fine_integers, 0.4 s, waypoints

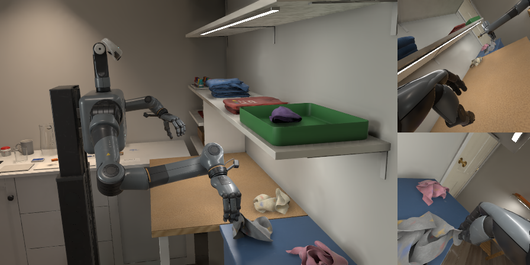R 482 -570 933, 3 -17 -99, 18 -97 17, 0, tips 16 43 124, 24 51 125, 6 47 124, -13 48 121. L 376 294 1020, 23 -25 -94, -62 71 -34, 50, tips 17 -13 124, 27 -80 125, 6 -80 124, -16 -80 121. Base. Camera 223 -1634 1463, 14 97 -22, 99 -15 -4
48235,-56998,93343,29606,2792,165,0,1568,4276,12367,2383,5123,12517,560,4655,12414,-1262,4772,12129,37557,29430,102019,-10424,27882,-4829,5009,1678,-1341,12368,2653,-7956,12455,560,-8044,12432,-1554,-8002,12117,0,0,0

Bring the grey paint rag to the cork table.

45121,-55523,104065,26340,7935,1713,0,2176,7420,10819,2184,3142,11624,560,3909,12017,-1306,4763,12131,37557,29431,102013,-10426,27880,-4829,4980,1689,-1382,12361,2658,-7958,12456,560,-8046,12428,-1561,-7969,12117,0,-3,3
